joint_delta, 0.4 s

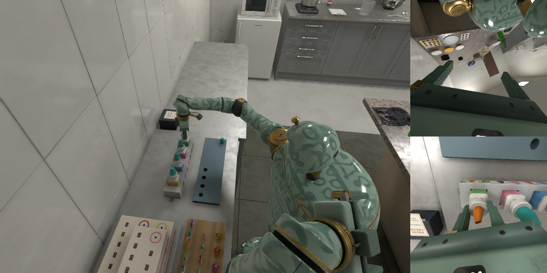R joints 84 73 -63 79 -139 122 141, 491 -543 945, 1 -1 -100, -1 100 -1, 38. L joints 118 4 9 83 -132 -144 32, 182 265 1436, -84 -25 -48, -5 -84 54, 110. Torso joints 257. Base. Camera 483 421 1846, -8 -72 -69, -99 11 0

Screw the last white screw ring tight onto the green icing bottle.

R503503488504511489404513 L501500501500499502499500 B500500500
